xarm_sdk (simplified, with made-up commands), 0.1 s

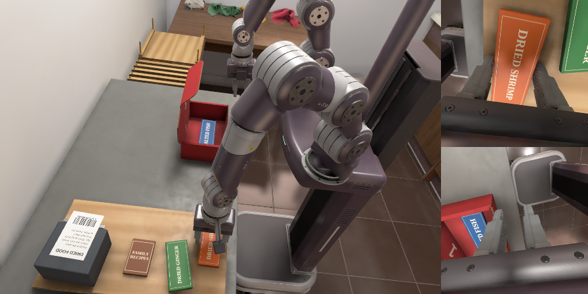R 283 -172 1020, -13 -1 -99, -99 1 13, 28. L 340 345 904, -1 0 -100, 100 -3 -1, 59. Base. Camera 378 731 1636, -4 -71 -71, -99 -5 11
right.set_servo_cartesian([283.0, -171.8, 1020.1, 172.6, -0.4, -90.2])
right.set_gripper_position(253)
left.set_servo_cartesian([339.6, 345.1, 904.2, -179.2, 0.2, 88.0])
left.set_gripper_position(530)
base.move(0.0, 0.0, 0.0)

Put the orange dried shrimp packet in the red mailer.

right.set_servo_cartesian([283.0, -171.7, 1020.1, 172.6, -0.3, -90.2])
left.set_servo_cartesian([339.6, 345.0, 904.2, -179.5, -0.2, 88.0])
left.set_gripper_position(503)
base.move(0.0, -0.1, 0.0)
